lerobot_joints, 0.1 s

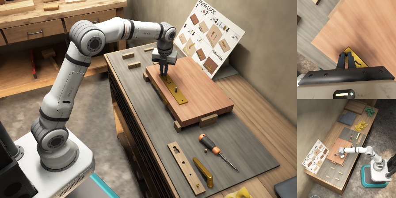R joints 9 29 83 0 68 -36, 638 -88 102, 0 0 -100, 45 -89 0, 8. Torso joints 368. Camera -129 -703 886, 52 49 -70, 68 -73 0
{"j1.pos": 8.8, "j2.pos": 29.0, "j3.pos": 83.0, "j4.pos": 0.3, "j5.pos": 67.9, "j6.pos": -35.9, "grip.pos": 7, "t1.pos": 367.8}

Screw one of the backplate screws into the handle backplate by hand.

{"j1.pos": 8.8, "j2.pos": 28.9, "j3.pos": 83.1, "j4.pos": 0.2, "j5.pos": 67.8, "j6.pos": -5.9, "grip.pos": 0, "t1.pos": 367.9}
